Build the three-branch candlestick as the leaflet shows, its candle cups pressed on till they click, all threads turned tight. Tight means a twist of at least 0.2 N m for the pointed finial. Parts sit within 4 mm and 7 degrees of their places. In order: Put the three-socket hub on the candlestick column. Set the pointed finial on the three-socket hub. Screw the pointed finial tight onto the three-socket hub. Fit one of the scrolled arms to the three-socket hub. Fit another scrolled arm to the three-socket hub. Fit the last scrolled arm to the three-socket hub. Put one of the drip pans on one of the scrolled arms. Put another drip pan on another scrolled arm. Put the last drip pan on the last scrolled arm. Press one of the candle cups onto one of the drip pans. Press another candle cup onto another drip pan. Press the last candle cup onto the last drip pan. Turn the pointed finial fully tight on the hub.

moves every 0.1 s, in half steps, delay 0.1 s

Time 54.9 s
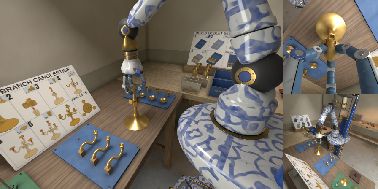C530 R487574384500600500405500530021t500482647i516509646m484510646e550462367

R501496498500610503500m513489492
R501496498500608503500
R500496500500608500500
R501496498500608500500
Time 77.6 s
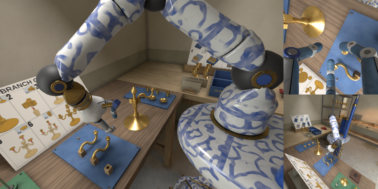C530 R464588344528588539448548429040t500473646i525514647m476514647e509487353

R459546447499486502500
R470534459499488502500
R481522475499492502500
R491510489
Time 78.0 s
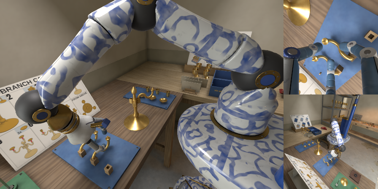C530 R457597334525588541455548424040t500473646i525514647m476514647e500497345

hold
hold
hold
hold
hold
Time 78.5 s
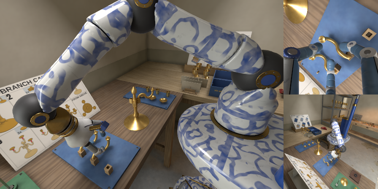C530 R456598333524588541455547424040t500473646i525514647m476514647e499498344

R500512500t500504500i496497500m504497500
R498528499
R498540499t500504500i495497500m504497500
R498544499t500504500i495498500m504498500
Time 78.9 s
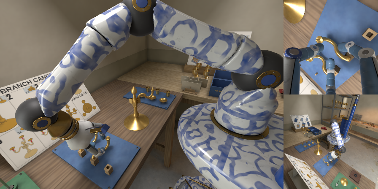C530 R456602333524588541455547424033t500476646i522512647m479512647e499500344

R501538498t500504500i495498500m504498500e488528504
R500528500t500504500i495498500m504498500e492520504
R500514500t500504500i495497500m504498500
Rt500504500i495497500m504498500
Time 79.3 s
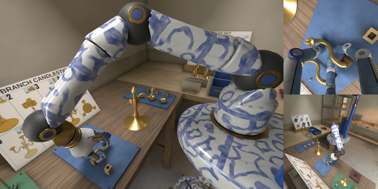C530 R456609333524588541455547424023t500481646i516510647m483510647e496506344

Rt500504501i495497500m504498500
R500500500t500504501i495497500m505497500
Rt500505500i495497500m505497500
Rt500506500i495497500m505497500
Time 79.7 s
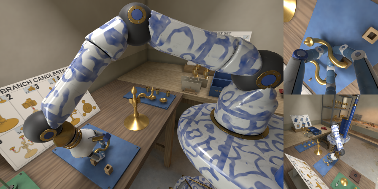C530 R456609333524588541455547424012t500485647i511507647m487507647e496506344

Rt500506500i497498500m505497500
Rt500505497i493495495m507496496
Rt500514491i481489486m518489487
Rt500522484i471483475m528484476
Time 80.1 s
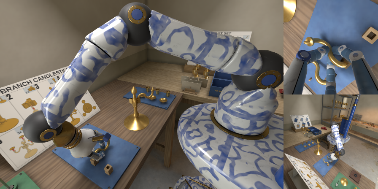C530 R456609333524588541455547424007t500488647i509505647m490506647e496506344

Rt500524484i470483474m529483475
hold
Ri471483475
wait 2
R500496500
hold
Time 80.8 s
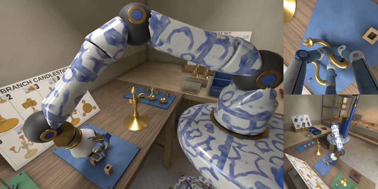C530 R456609333524588541455547424004t500490646i508505646m491506646e496506344

hold
hold
R500494500
R501488498
R501480498
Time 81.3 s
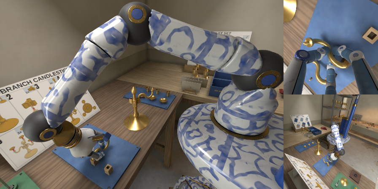C530 R456609333524588541455547424004t500490646i508505646m491506646e496505344

R500474500
R500466500
R500458503500498500500
R502452518500484500500
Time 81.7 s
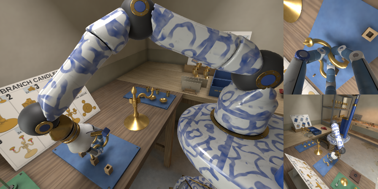C530 R456603333523588541455547424004t500490646i508505646m491506646e498502344

R501450540501468498500
R503450566501452498500
R502452584503440500500
R504454596503436500500e560436557
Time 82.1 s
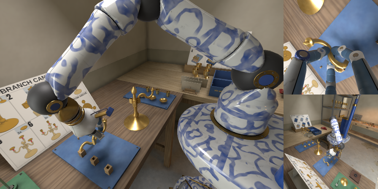C530 R455593343512588545477547415004t500490646i508505646m491506646e504492349

R503454597504434498500
R503456597501434498500
R505456598503434500500
R508456601503434500500
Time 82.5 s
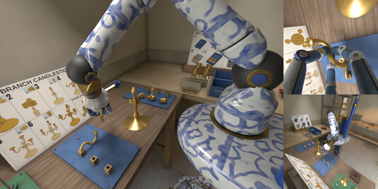C530 R455584364489588546520548414004t500490646i508505646m491506646e518479360

R516460599503434500500
R536468591501434498500
R558478582501436498500e604458526
R571492562502446501500e593466514
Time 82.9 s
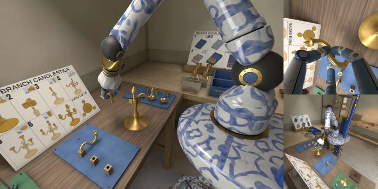C530 R459576383468587537557549434004t500490646i508505646m491506646e537468368

R574502541502458501500
R560506522500472500500
R541504511500484500500
R521504505
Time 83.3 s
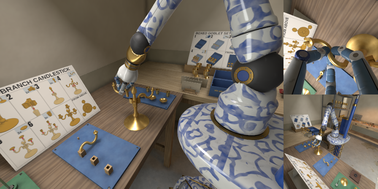C530 R473576391458587527573550452004t500490646i508505646m491506646e553462369

R507502500498498499500
hold
hold
hold
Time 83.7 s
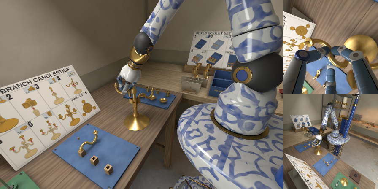C530 R474577391458587526574549454004t500490646i508505646m491506646e555461369

R501502498
R504506498499500502500
R507508497498500503500
R507508497498500503500
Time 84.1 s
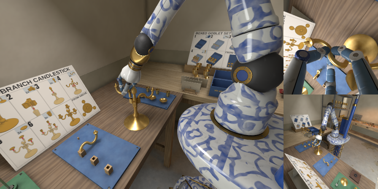C530 R475578391457587525573550453004t500489646i508505646m491506646e555462369

R506510499
R503510500
R500510500
R500510500t500522486i471484476m529482475
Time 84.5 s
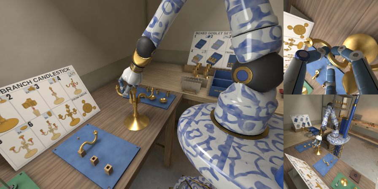C530 R475580391457587524573550453004t500490646i508505646m491506646e554462370

R500512500
R500510500
R498510499
R498510499
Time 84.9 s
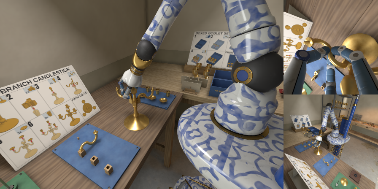C530 R475582391457587524573550453004t500489646i508505646m491505646e553464372

R500510500
R500508500
R500498500
hold
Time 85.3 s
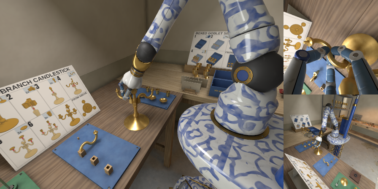C530 R475584391456587524573550453004t500489646i508504646m491505646e552465374

hold
hold
hold
hold
R502498501502500501500
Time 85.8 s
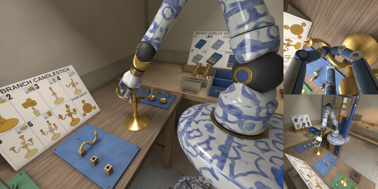C530 R475584391457587524573550453004t500489646i508505646m491505646e552464373

R503498500505498506500
R501498498506496509500
R501502498
R501508498500500503500
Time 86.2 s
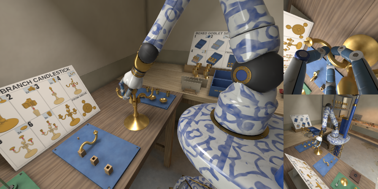C530 R476583391453584526572553455004t500489646i508505646m491505646e554465375

R500508500
R500502500
hold
hold
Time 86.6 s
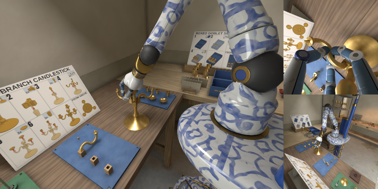C530 R476584391452584526571554455004t500489646i508505646m491505646e554466378

hold
R500500500
R500502500
R502502501
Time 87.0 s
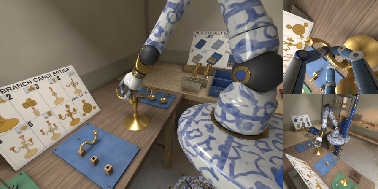C530 R475584390452584526571554455004t500489646i508505646m491505646e554466378

R502502501
hold
R500498500
hold
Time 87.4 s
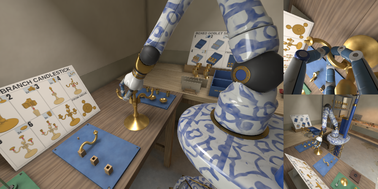C530 R476585391452584526571554455004t500489646i508504646m491505646e554467378

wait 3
Rt500523485i472484477
R500500500t500518489i478487484m523486482
Rt500506497i492495496m508495495
R500498500t500499500i500501500m499500500
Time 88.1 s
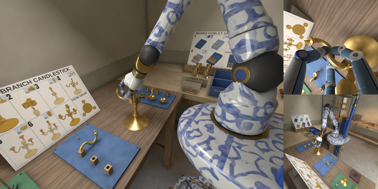C530 R476585391452584526571554455004t500489646i508504646m491505646e554466378

R501494498t500499500i501501500m499501500
R503492500t500499500i501501500m499501500
R504484498t500498499i501501499m499501499
R507476497t500495499i506503499m496503499
